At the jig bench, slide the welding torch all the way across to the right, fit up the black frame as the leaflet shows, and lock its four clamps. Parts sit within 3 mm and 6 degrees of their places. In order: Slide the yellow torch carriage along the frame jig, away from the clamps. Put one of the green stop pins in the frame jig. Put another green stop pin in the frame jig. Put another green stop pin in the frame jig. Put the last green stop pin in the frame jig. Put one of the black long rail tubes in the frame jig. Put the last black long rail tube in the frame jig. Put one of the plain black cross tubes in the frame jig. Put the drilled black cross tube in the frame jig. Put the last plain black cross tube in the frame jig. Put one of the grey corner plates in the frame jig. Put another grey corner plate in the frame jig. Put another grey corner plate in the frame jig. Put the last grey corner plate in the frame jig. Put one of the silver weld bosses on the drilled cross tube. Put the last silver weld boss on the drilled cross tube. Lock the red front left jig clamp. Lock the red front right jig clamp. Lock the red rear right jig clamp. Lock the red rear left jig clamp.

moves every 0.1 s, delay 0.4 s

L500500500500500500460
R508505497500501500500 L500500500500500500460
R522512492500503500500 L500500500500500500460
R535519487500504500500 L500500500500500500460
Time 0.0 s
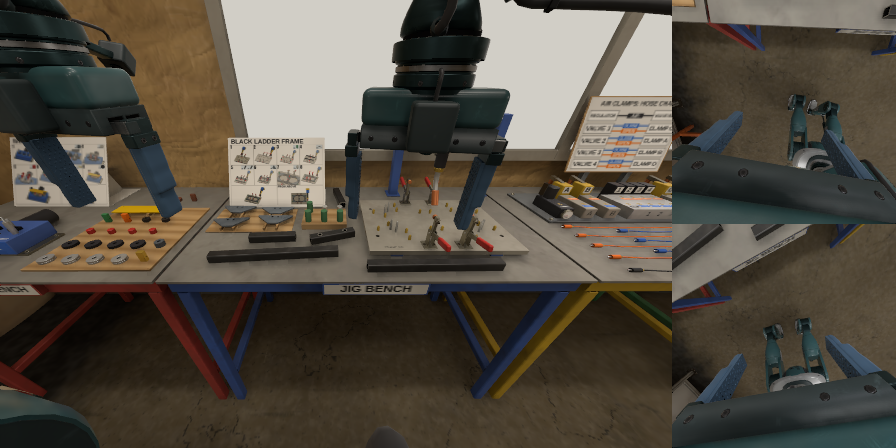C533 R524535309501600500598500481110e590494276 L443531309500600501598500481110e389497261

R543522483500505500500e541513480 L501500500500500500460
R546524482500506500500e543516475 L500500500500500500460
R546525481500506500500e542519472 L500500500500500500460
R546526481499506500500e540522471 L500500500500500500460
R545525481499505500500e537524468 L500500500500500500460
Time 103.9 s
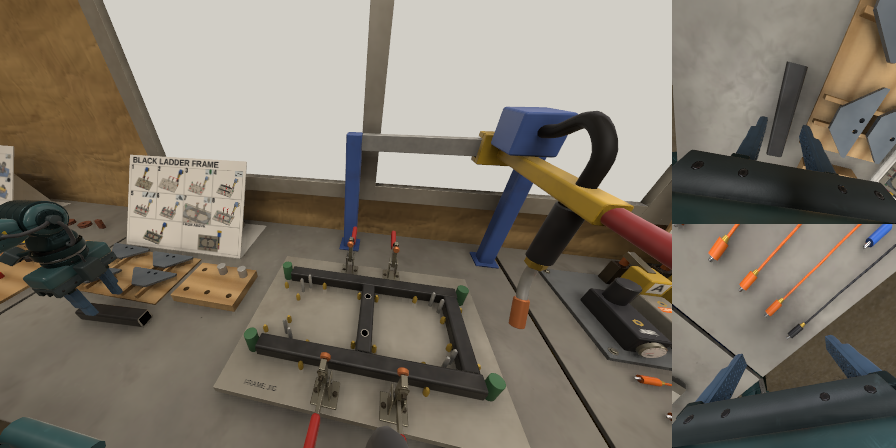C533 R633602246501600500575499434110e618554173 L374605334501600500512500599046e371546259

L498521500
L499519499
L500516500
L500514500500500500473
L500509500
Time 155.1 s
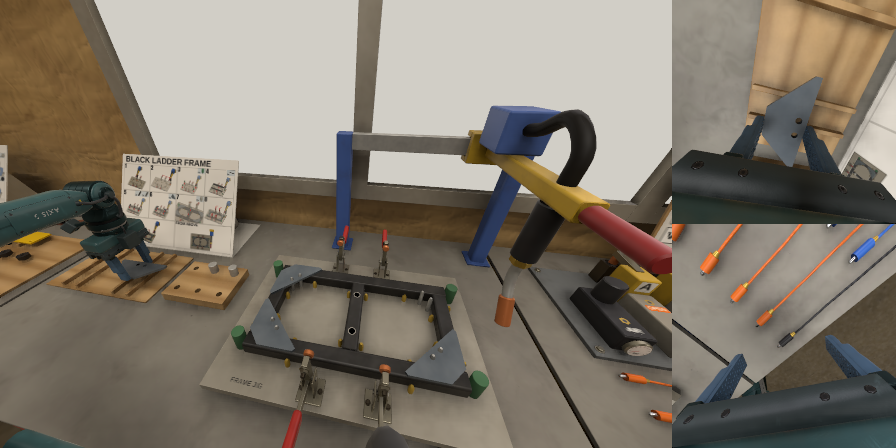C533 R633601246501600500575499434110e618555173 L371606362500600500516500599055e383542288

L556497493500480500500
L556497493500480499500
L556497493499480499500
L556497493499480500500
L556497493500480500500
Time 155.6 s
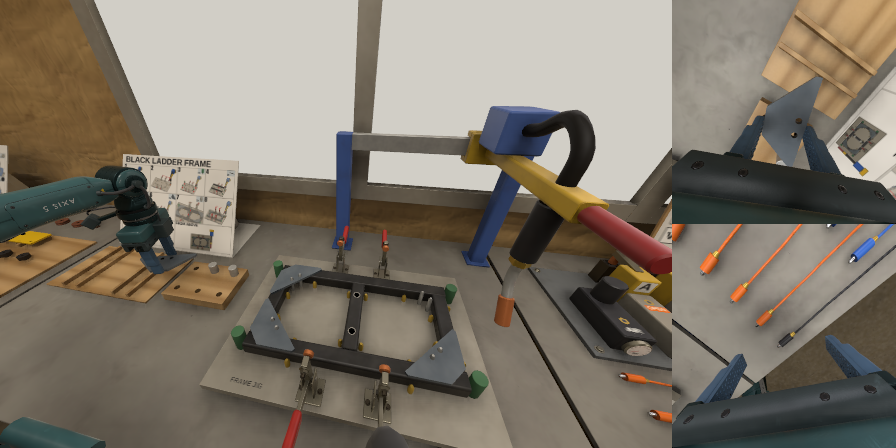C533 R633601246501600500575499434110e618555173 L395599359499600500487500599055e381540285

L556497493500479500500e515493519
L555496493500479500500e518491521
L556496493500479500500e521492523
L556497493500480500500e523492523
L555497494500480499500
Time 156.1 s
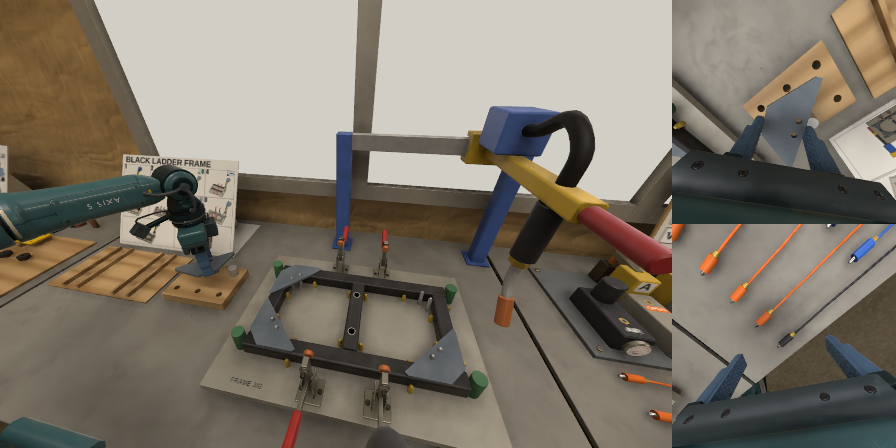C533 R633602246501600500576499434110e618555173 L427597355499600500450500587055e385538291

L555497493500480499500
L556496493500480500500
L555496493500479500500
L555496494500479500500e539491522
L555497493500480500500
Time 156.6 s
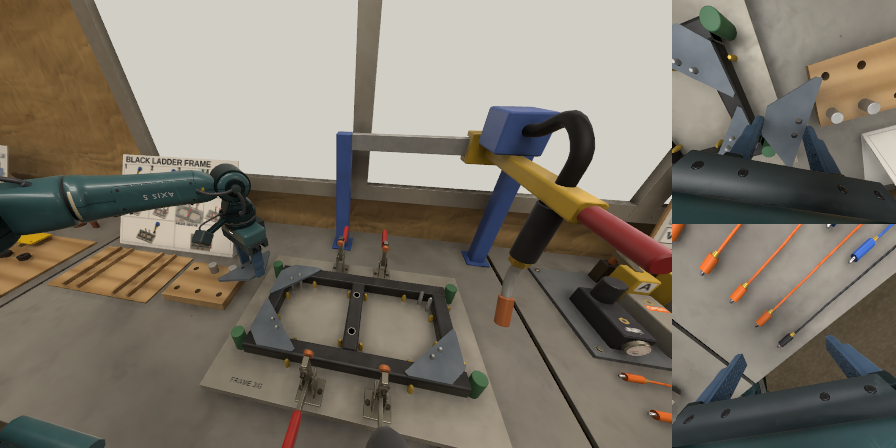C533 R633602246501600500575499434110e618555173 L453596352500600500424500566055e397533303

L555497494500480500500
L556497493500480500500
L555496494500480500500
L555496494500480500500
L555496493500479500500
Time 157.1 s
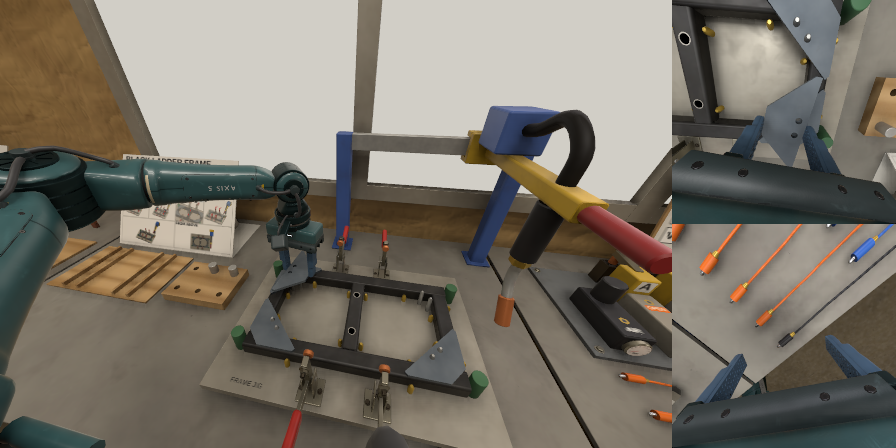C533 R633601246501600500575499434110e618555173 L485594349500600500405500531055e415530315

L555497493500480500500
L556497493500480500500e553497500
L556497494500480500500
L555496494501480500500
L555497494501480500500
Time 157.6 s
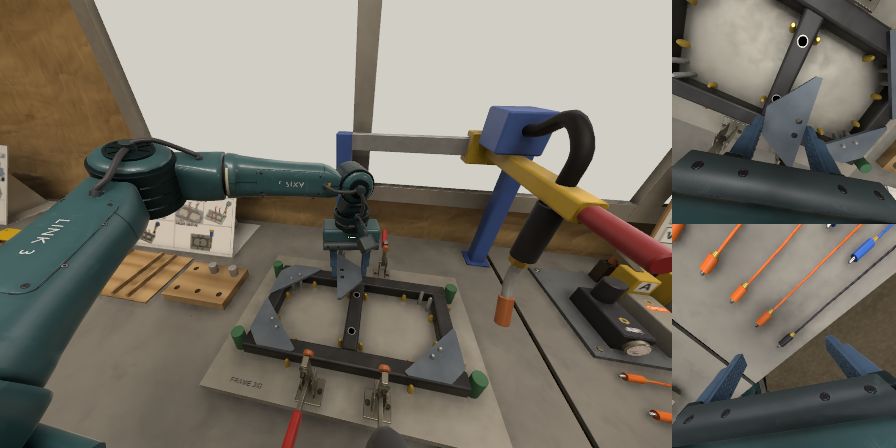C533 R633601246501600500575499434110e618555173 L510593346500600499400500498055e440529322

L555498494501480500500
L552502494500481500500
L538513495500486499500
L521522498501492499500
L507517501
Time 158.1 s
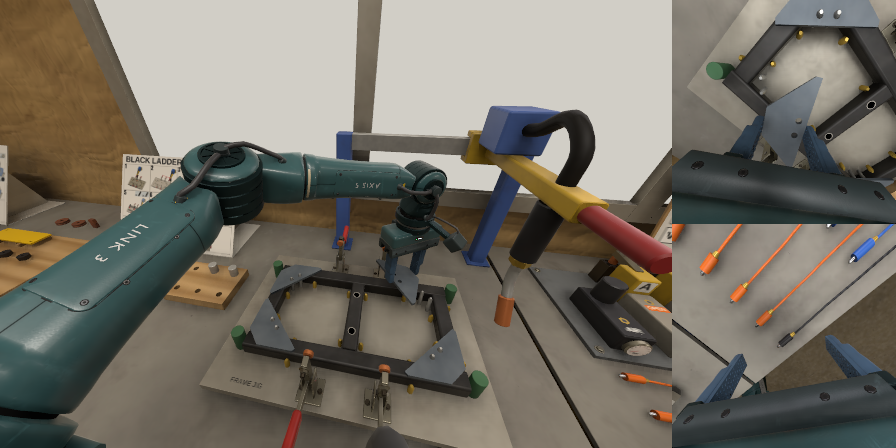C533 R633601246501600500575499434110e618555173 L542592342500600499409499459055e469529319

L502507501
L500500500500500500500
hold
hold
hold
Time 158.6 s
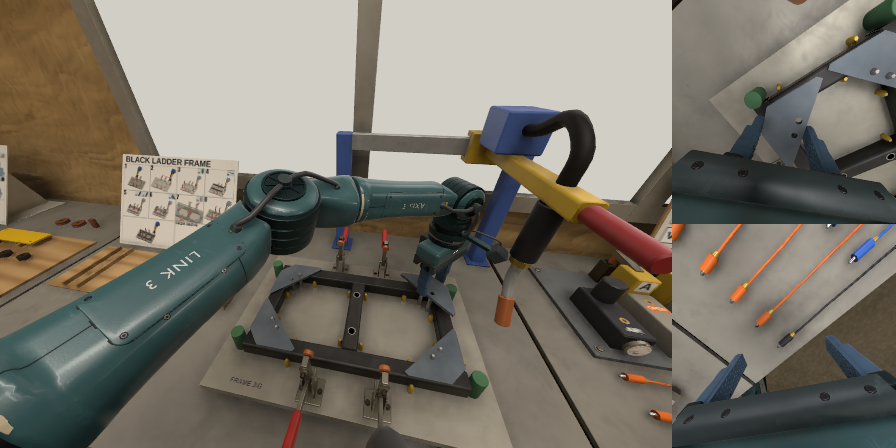C533 R633601246501600500576499434110e618555173 L556598340500600500417500444055e487535313

hold
L500500500
L500503500
L500505499
L500505499
L500505499
L499505500
L499506500
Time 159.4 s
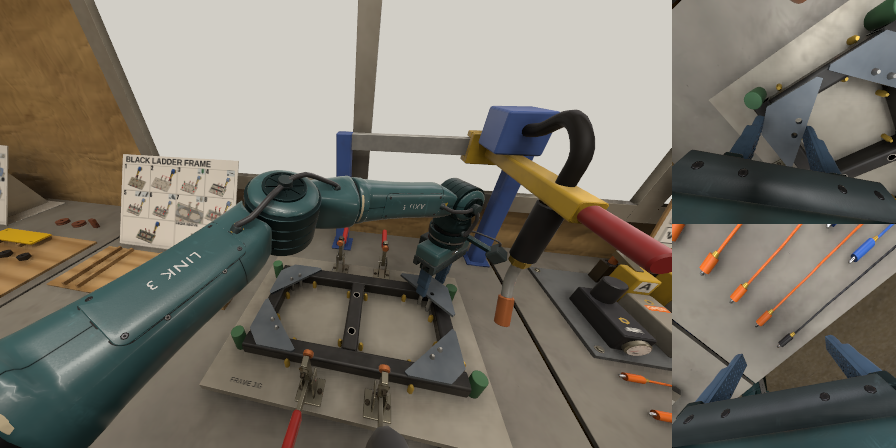C533 R633601246501600500575499434110e618555173 L556599340500600500417500444055e487536313

L500505500
L500504500
L500503500
hold
hold
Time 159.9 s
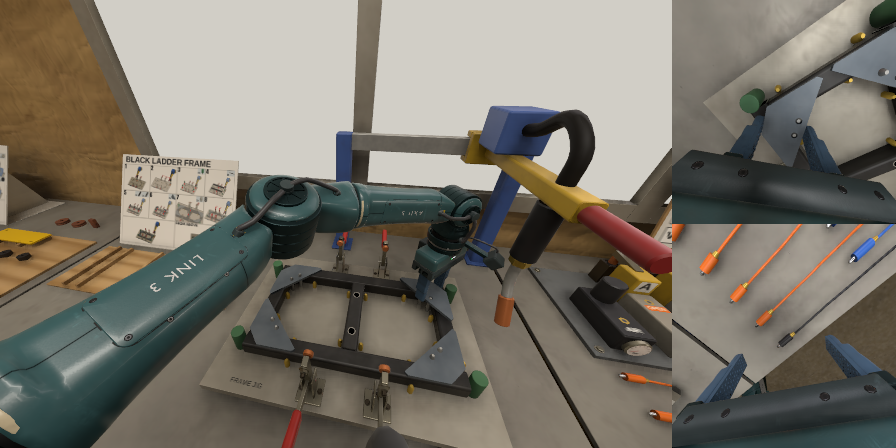C533 R633601246501600500575499434110e618555173 L556602340500600500417500444055e487538313

hold
L500500500499500500510
L500500500499500500507
hold
L500497500
L498486500500501500500
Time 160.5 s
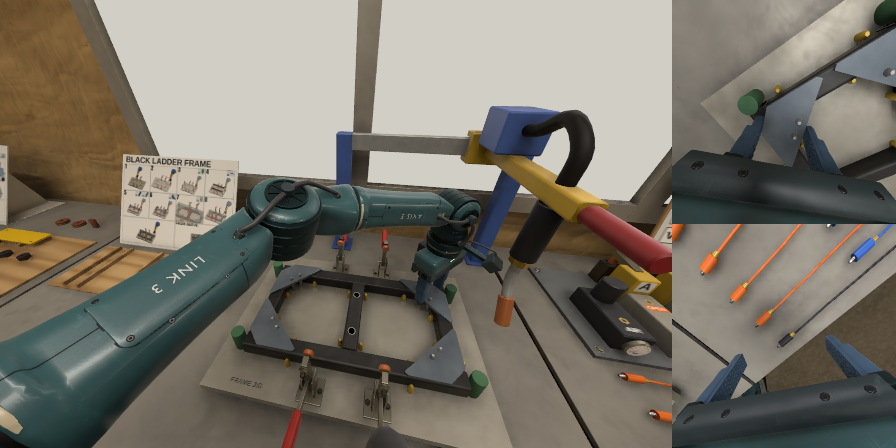C533 R633601246501600500575499434110e618555173 L556604340500600500417500444055e487538313

L492475501500503500500
L475478505500509500500
L458490508500515500496
L449499510500518500500
L448501510500519500500
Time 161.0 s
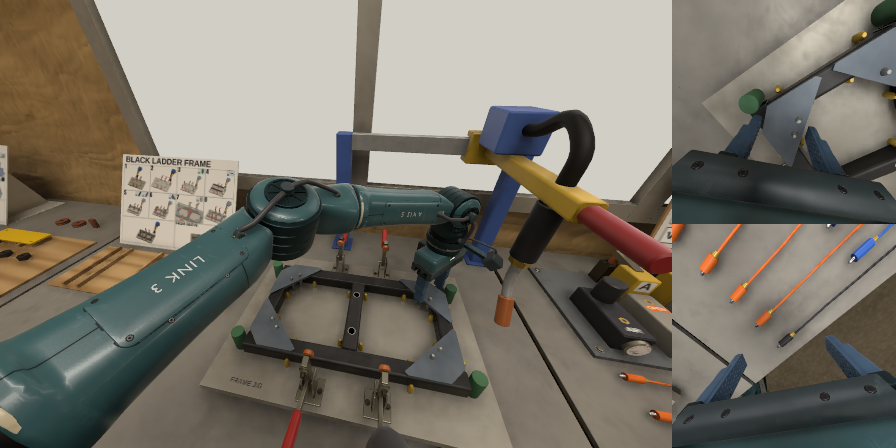C533 R633601246501600500575499434110e618555173 L556602340501600499417500444062e486537313

L449500510500519500500
L449500510500519500496
L449501510500518501500
L449501510500518501500
L449501509499519500500
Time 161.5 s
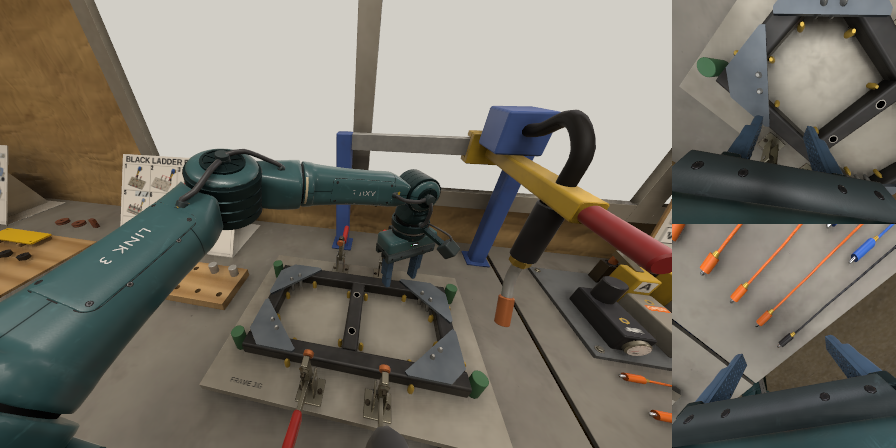C533 R633601246501600500576500434110e618555173 L536596344501600500406500467058e465531320

L448501510499519500497e456498495
L449501510500519500500
L449500510500519500500
L448501509500519500500
L449501510500518500496
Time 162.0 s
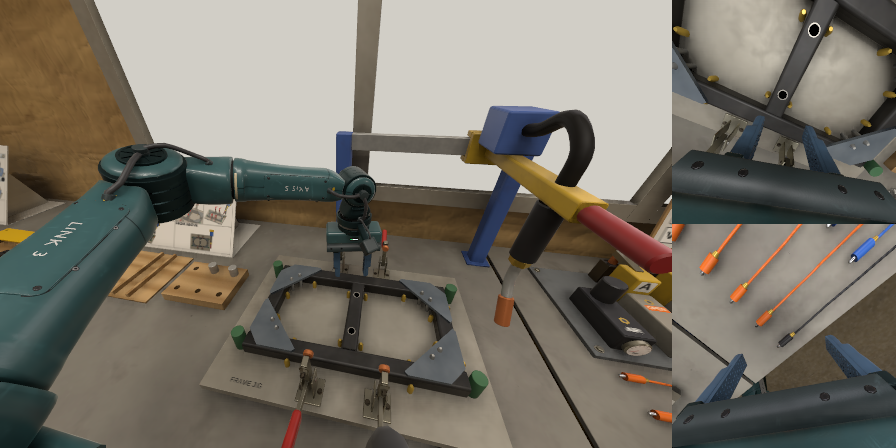C533 R633602246501600500575500434110e618555173 L509596349500600500400500500054e440530322

L449501510500518501500
L450501510500519501500
L449501510500519500500
L449501510500519500496
L449501510500519500500e473503482
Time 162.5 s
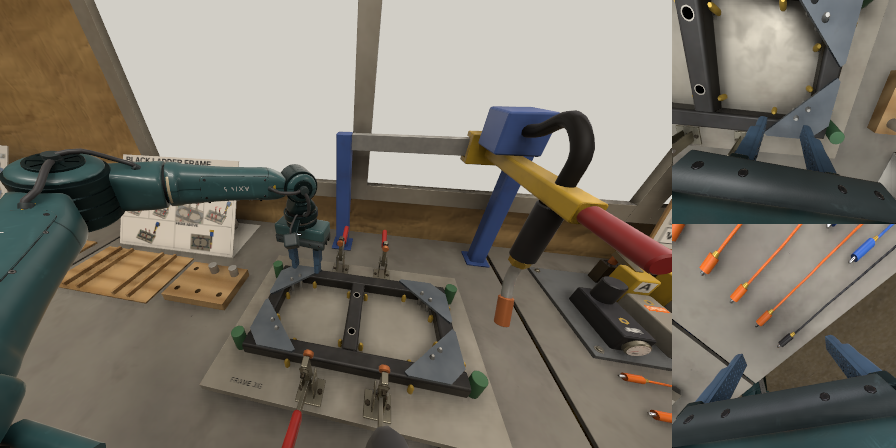C533 R633602246501600500575500434110e618555173 L482597354501600500406501534047e418531316

L449501510500519500500e476502482
L448501511500519500500e478502482
L451502510500518500497
L461507508501515500500
L473513505501510501500
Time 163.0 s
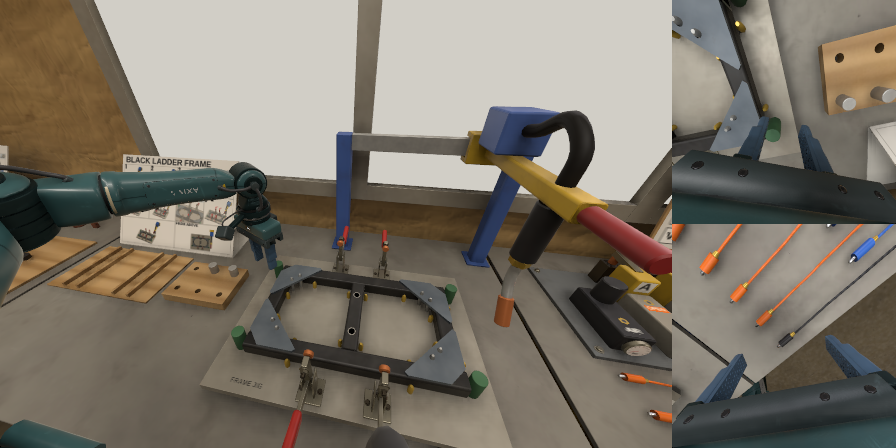C533 R633602246501600500575499434110e618555173 L456598359500600500422500563043e402534308

L487511503500505501500
L496504501
L500500500
hold
hold
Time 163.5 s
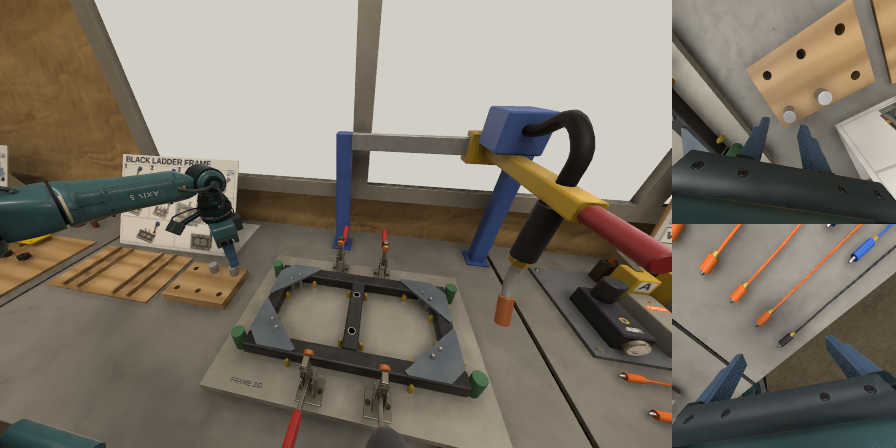C533 R633601246501600500575499434110e618555173 L434600363500600500443500582040e393536301

hold
L500511501
L500521501
L500525501
L500521501500500500471
L500513500
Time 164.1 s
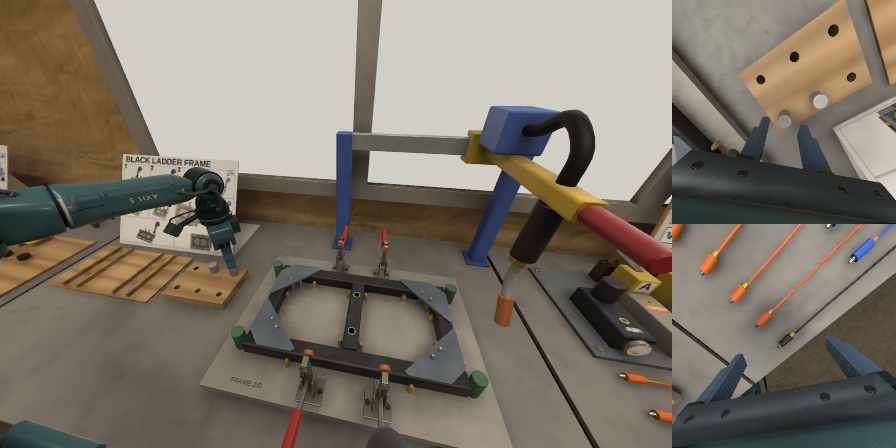C533 R633601246501600500576499434110e618555173 L433601364500600500444500583040e393537301

L500505500
L500501500
hold
hold
hold
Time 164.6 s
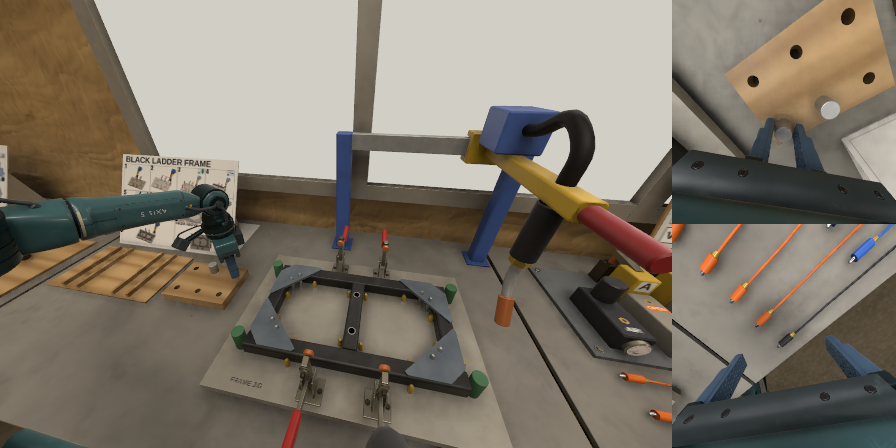C533 R633601246501600500576499434110e618555173 L433611364500600500444500583027e394540302

hold
hold
hold
L499501499
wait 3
L501484500
L505468499500501500500
L520460494500506500500
L535467489500510500500
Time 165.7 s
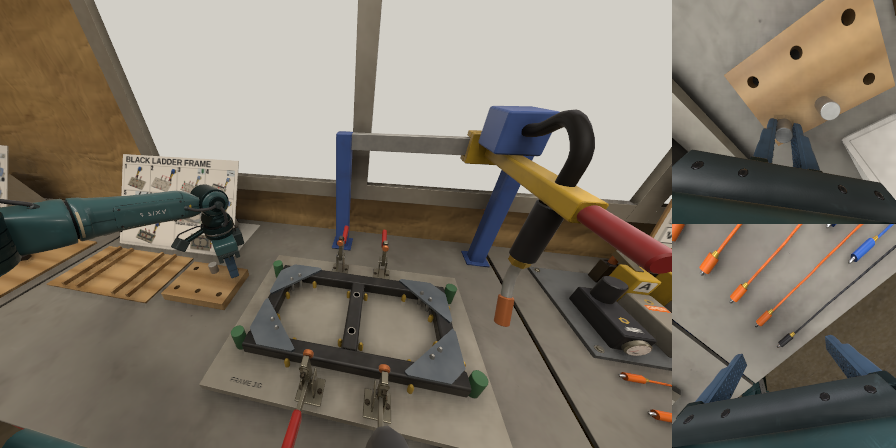C533 R633601246501600500575499434110e618555173 L433611364500600500444500583021e394540302

L547478486500513500500e514487511
L554488485500515500500e519490515
L556494483500515500500e523491517
L556495483500515499500
L556494483500515499500
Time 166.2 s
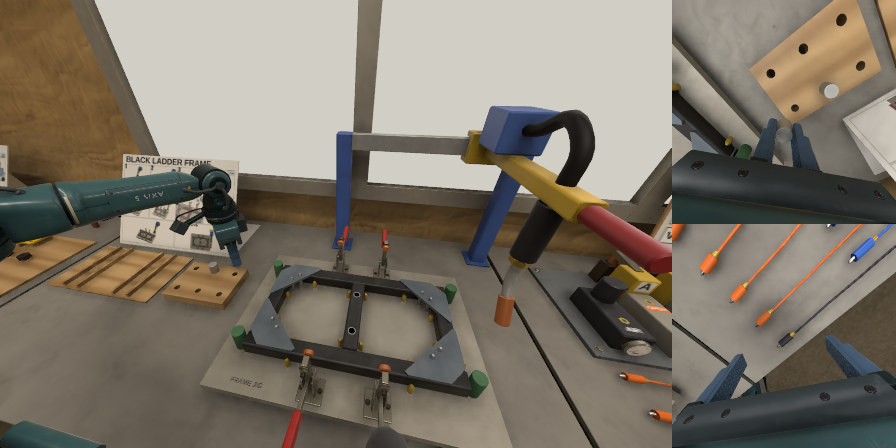C533 R633601246501600500575499434110e618555173 L440598362500600500450500587021e395536302

L555495483499515500500
L556495483500516500500
L556495483500516499500
L556495483500515499500e541493515
L555495484500515500500
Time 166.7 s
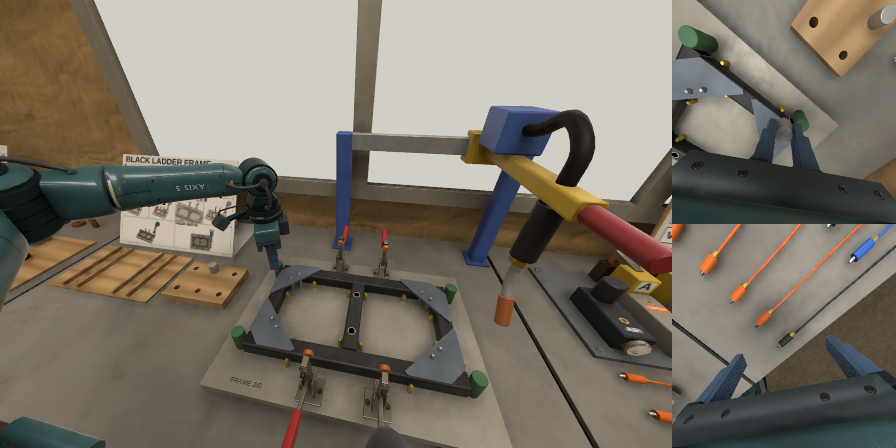C533 R633601246501600500575499434110e618555173 L469593353500600500475500597021e407532311

L555496484500515500500
L553499484500515500500
L539511488500510499500
L522521493500506499500
L508518497
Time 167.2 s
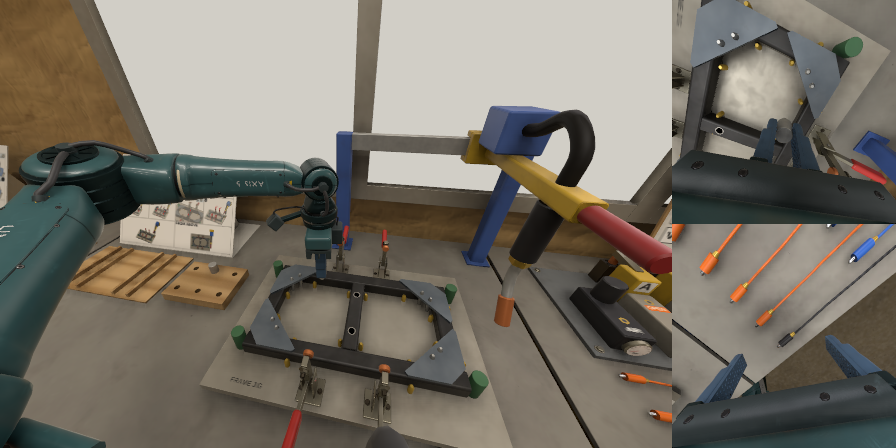C533 R633601246501600500576499434110e618555173 L498591345499600500502500600021e428529319

L502507499
hold
hold
hold
hold
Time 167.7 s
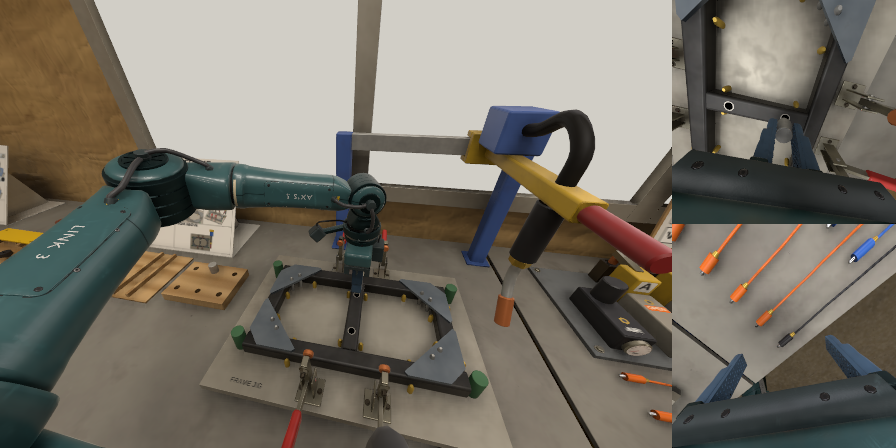C533 R633601246501600500576499434110e618554173 L515597339499600500519500598021e443532322

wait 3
L499502501
L499504502
L499506501
L500506500
L500506500
L500506500
L500506500
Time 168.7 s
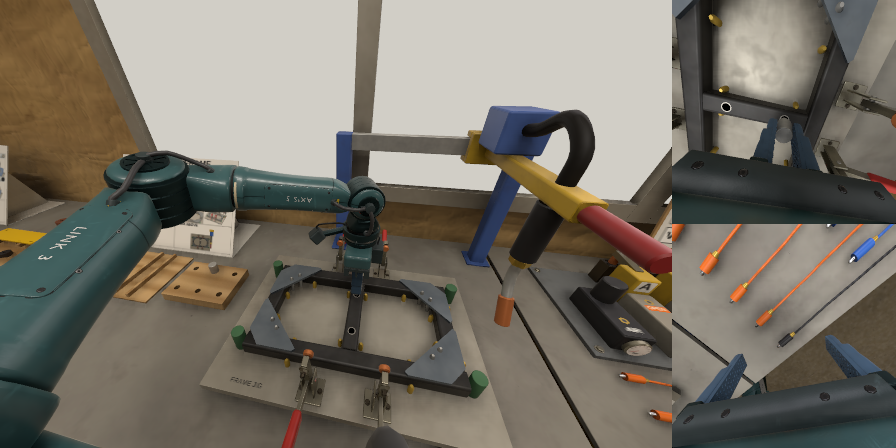C533 R633601246501600500575499434110e618555173 L515598340500600500519500598021e442533323

L500506500
L500506500
L500505500
L500504500
hold
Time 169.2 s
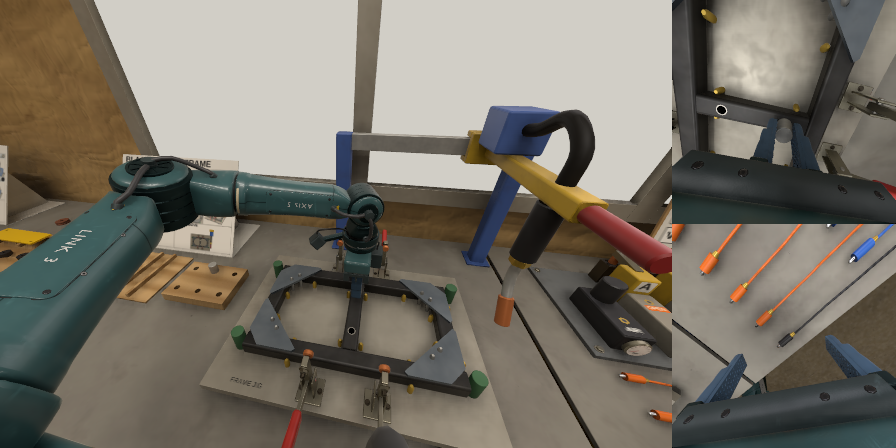C533 R633601246501600500575499434110e618555173 L515601340500600500519500598021e443534323

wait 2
L500502500500500500513
L500501500
hold
L499497500
L496485501
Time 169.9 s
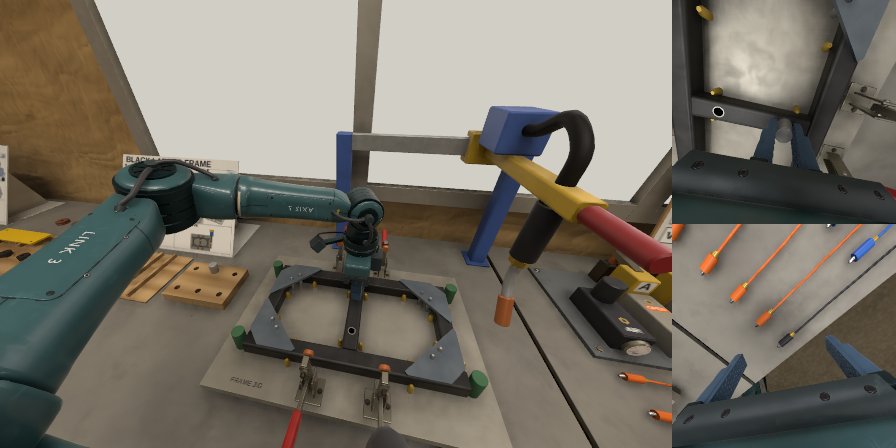C533 R633601246501600500576499434110e618555173 L515603340500600500518500598021e443535323

L491474503500502500500
L474479508500504500500
L456492512500507500500e461494493
L447500515500508500500
L445501515500509500503
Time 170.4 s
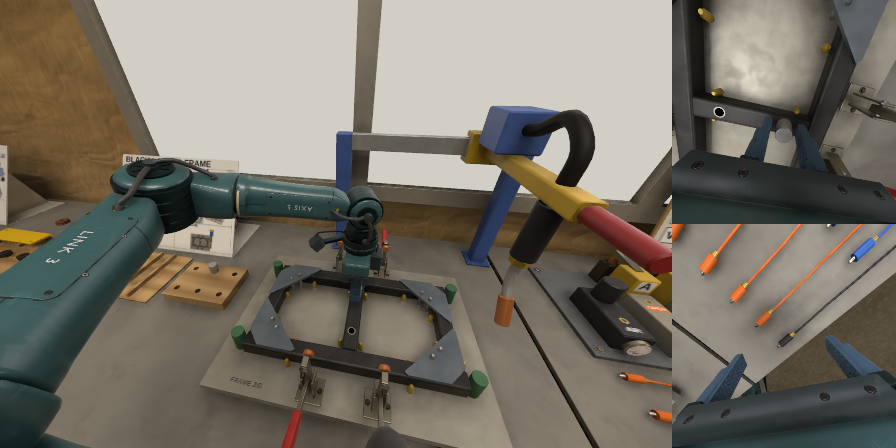C533 R633601246501600500575499434110e618555173 L514601340500600500519500598034e442534323

L446502515500509500500
L446502515500508500500
L445502515500508500500
L445501515499508500500
L446501515499508501500e471501482
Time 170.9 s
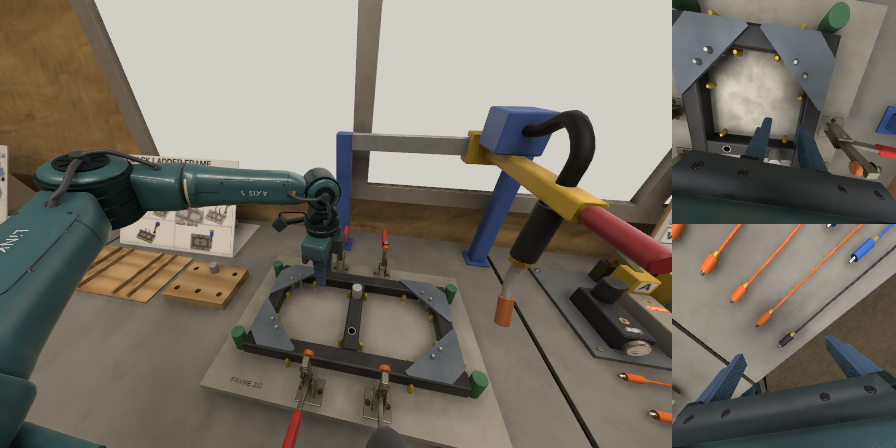C533 R633602246501600500576500434110e618555173 L493596346500600501530499595037e424532319

L447501516500509501500
L446501516501509500500
L446502516500508500503
L446502515500508500500
L447501515500509500500
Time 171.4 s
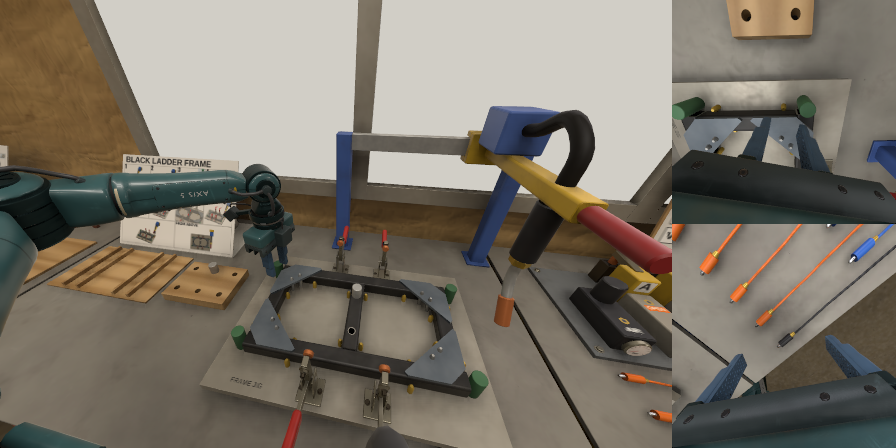C533 R633601246501600500575500434110e618555173 L465597353500600500544500590037e404535309

L445501515500509501500
L448503515500508501500
L459509512500506500500e494503494
L471514508501504500500e497502498
L486511504
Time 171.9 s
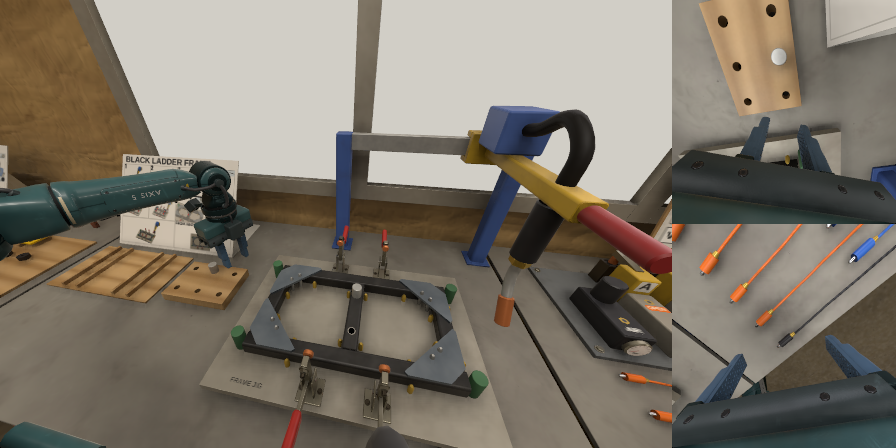C533 R633601246501600500575500434110e618555173 L437597361501600500557500582040e393537300

L495504502500501501500
hold
L501500500500500500500
hold
hold
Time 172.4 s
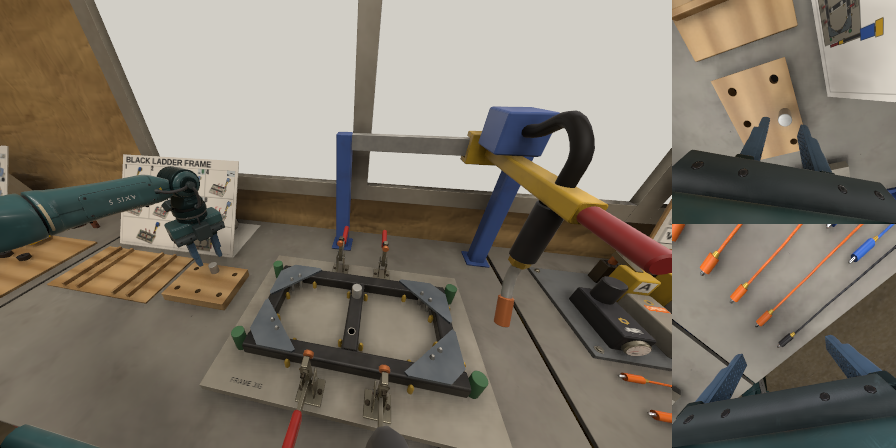C533 R633602246501600500576499434110e618555173 L418602366500600500565500576040e390539297

hold
L501510500
L501520500
L501525500
L500520500500500500471
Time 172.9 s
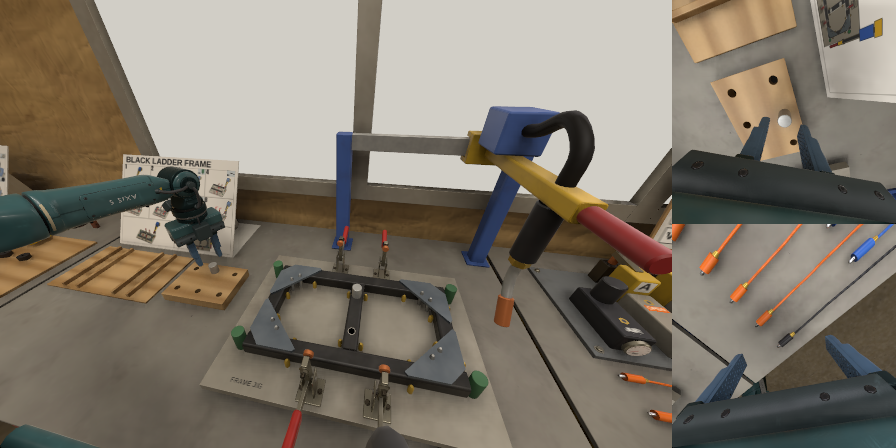C533 R633602246501600500575499434110e618555173 L418602367500600500565500576040e390539297

L500513500
hold
hold
hold
hold
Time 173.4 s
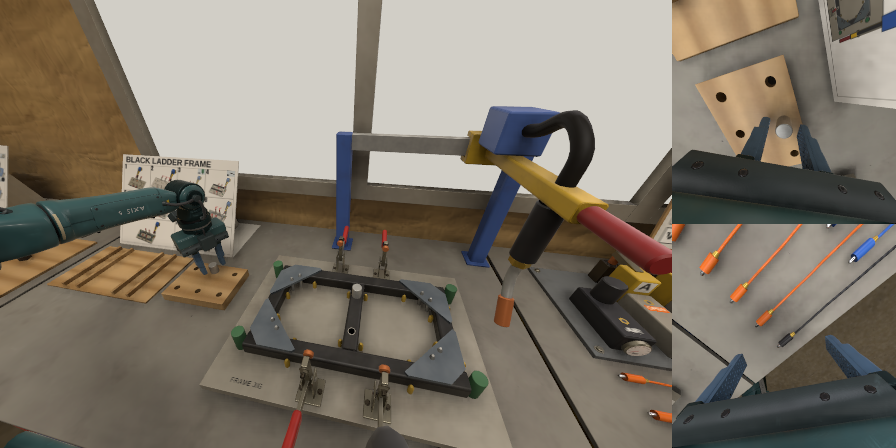C533 R633602246501600500575499434110e618555173 L418609367500600500565500576039e391542298

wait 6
L502484500
L505469498500501500500
L519466490500503500500
L534476481500506500500
L544485476500507500500
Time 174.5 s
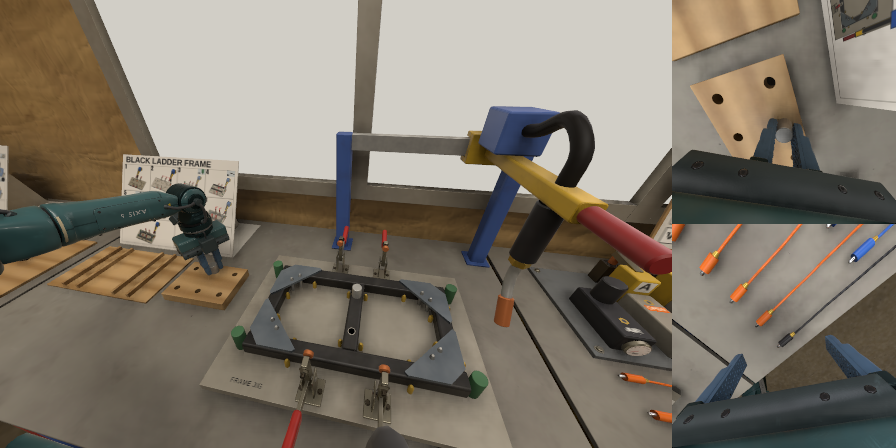C533 R633602246501600500575499434110e618555173 L418611367500600500565500576021e391542298

L547491474499508500500e505493505
L548494474499508500500e508493508
L548494474500508500500e510492509
L549495473500508499500
L549494474500508499500
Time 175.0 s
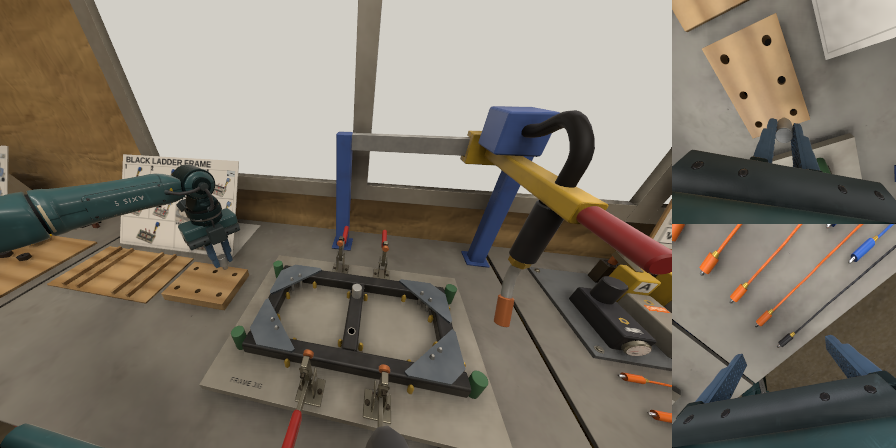C533 R633602246501600500575499434110e618555173 L433598359500600500571500570021e390539297

L549494474499508499500
L548494474499508500500
L548494473499508500500
L548494474500508500500
L548495474500508499500e533491519
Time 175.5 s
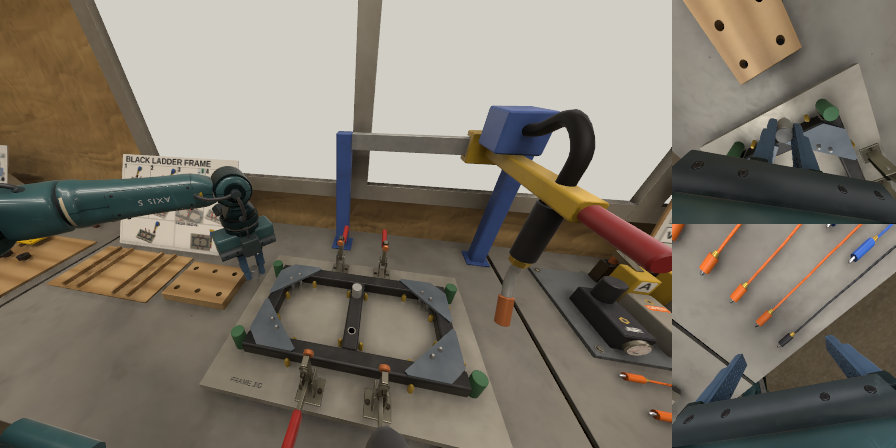C533 R633601246501600500575499434110e618555173 L458595346500600501581500559021e395535302

L548495474500507499500e536490518
L548494474500507500500e538490517
L549494474500508500500
L548496475500508499500
L545501476499508499500
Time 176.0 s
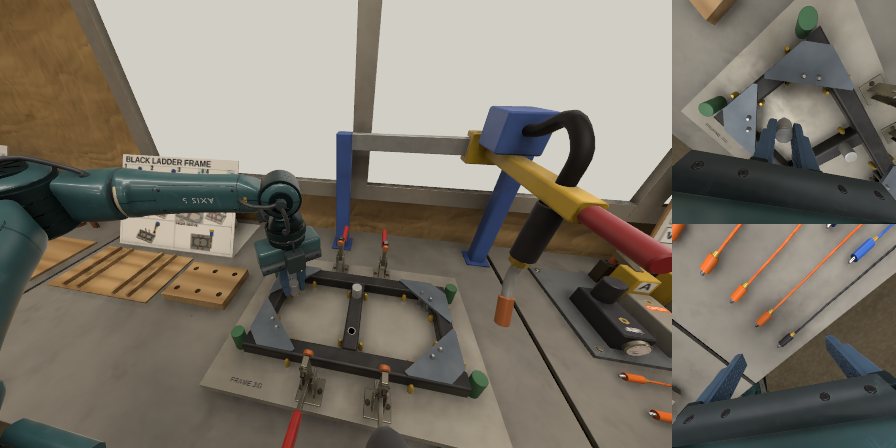C533 R633602246501600500576499434110e618555173 L484593332500600500588500547021e409532312

L532511483
L517521491500503500500
L505517497
hold
L500500500
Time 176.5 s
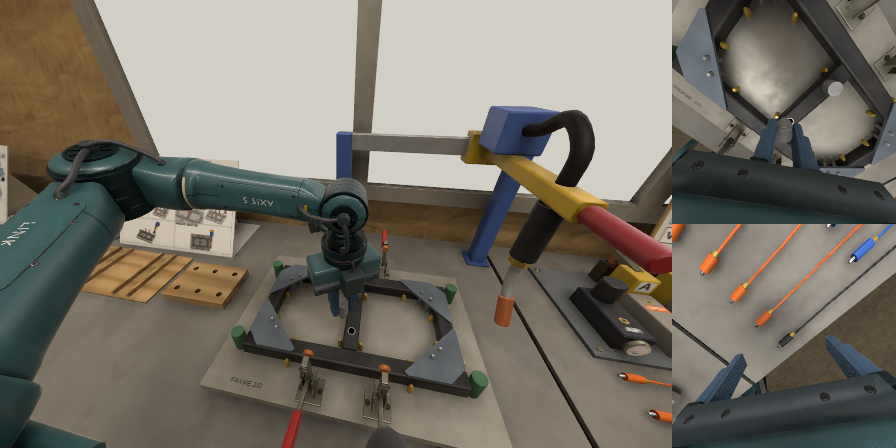C533 R633601246501600500576499434110e618555173 L506591320500600500594500535021e431529320

hold
hold
hold
hold
L500501500
L500503500
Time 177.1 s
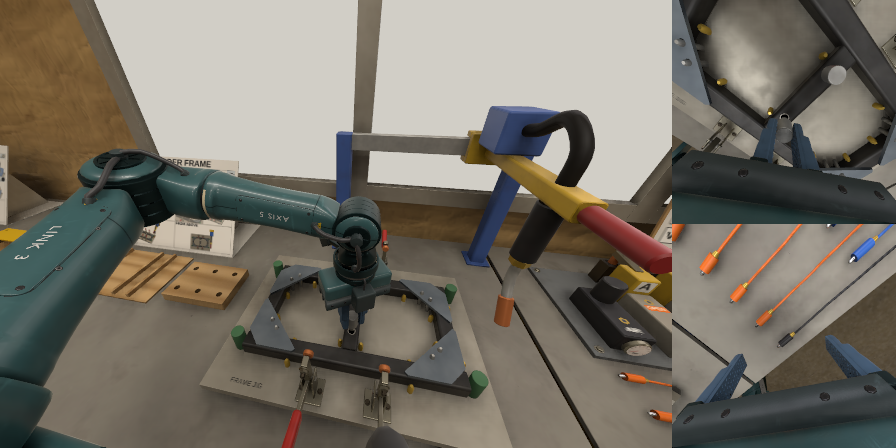C533 R633601246501600500575499434110e618555173 L511597318500600500594500533021e436532322

L501505500
L501506500
L500506500
L500506500
L500506500
L500506500
L500506500
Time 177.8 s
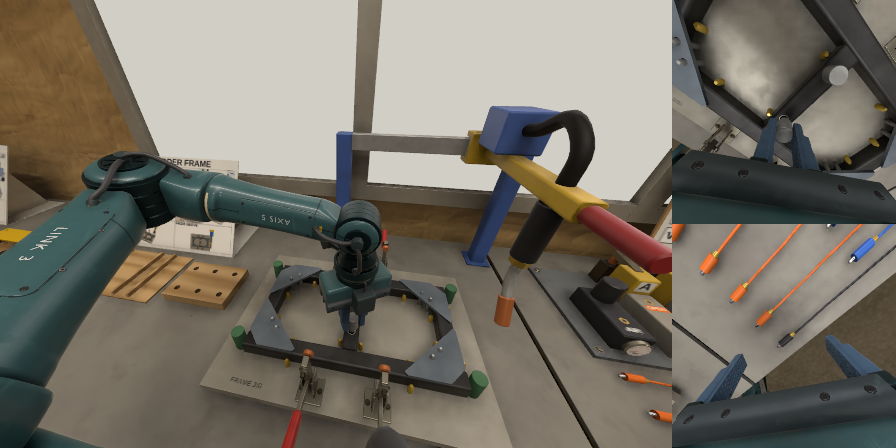C533 R633601246501600500575499434110e618555173 L511599318500600500594500533021e437533322

L500505500
L500505500
hold
hold
hold
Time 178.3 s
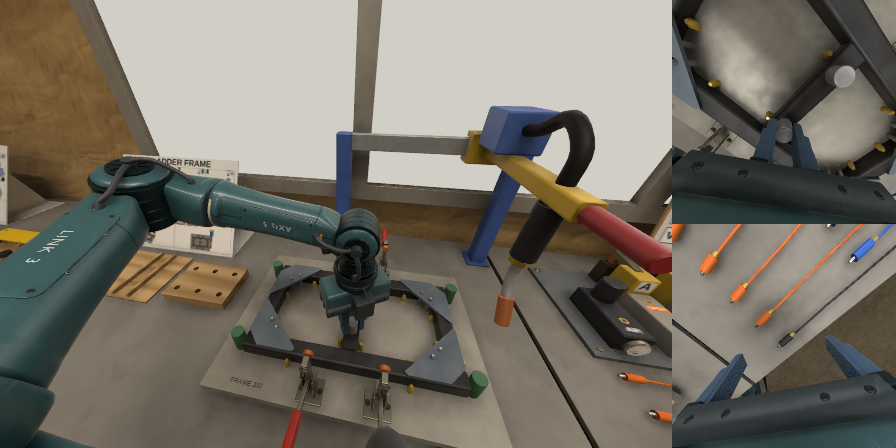C533 R633601246501600500575499434110e618555173 L511602318500600500594500533021e437534322

L500501500500500500513
L500500500
hold
L500497500
L500485500e500488498
L500471500
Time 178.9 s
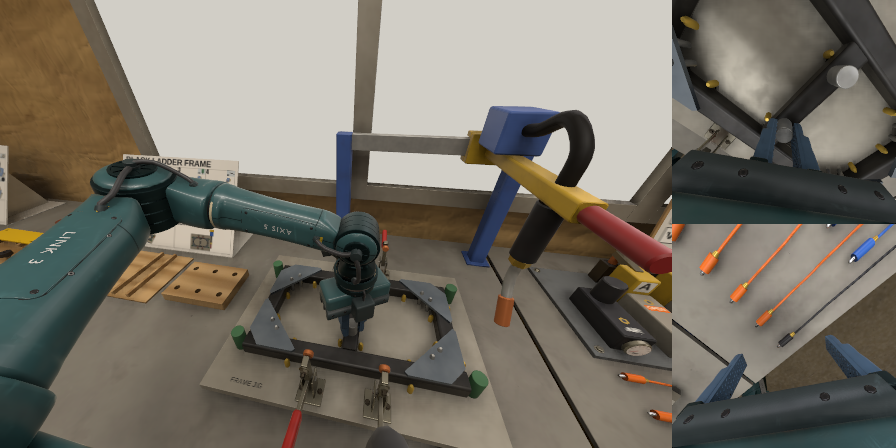C533 R633602246501600500576499434110e618555173 L511603318500600500594500533024e437535322

L498458497499501500500
L495453491497503499500
L489461479494507498500
L484475466490511497500
L481488460488513498500
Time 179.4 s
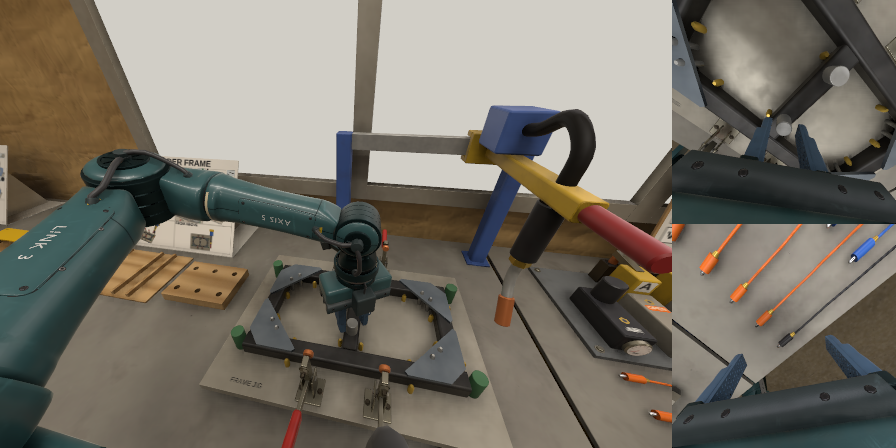C533 R633601246501600500575499434110e618555173 L511597318500600500594500533034e437531322

L480496458487514498500
L479499458487514499500e483507497
L478499458487514499500
L478499457487514500500
L478500458487514500500
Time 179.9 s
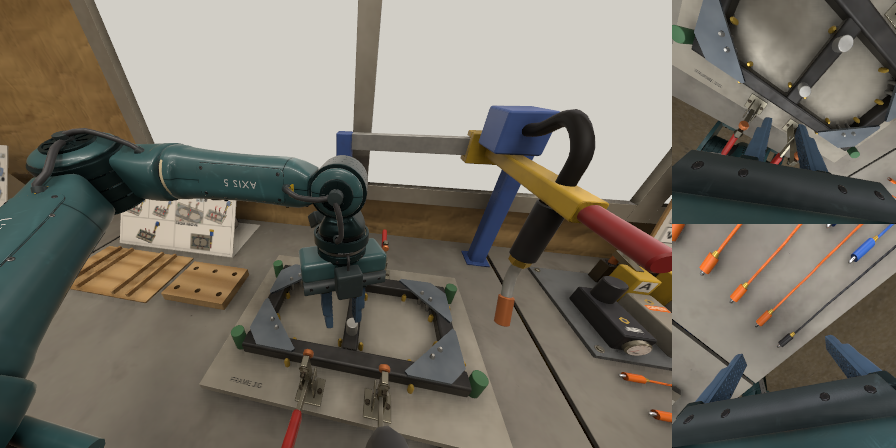C533 R633601246501600500576499434110e618555173 L505581305503599488598500519034e429526319

L479502459487514501500
L480508462488513502500e497514502
L486523474492508502500e501515502
L493536486496504501500
L497535491498501500500
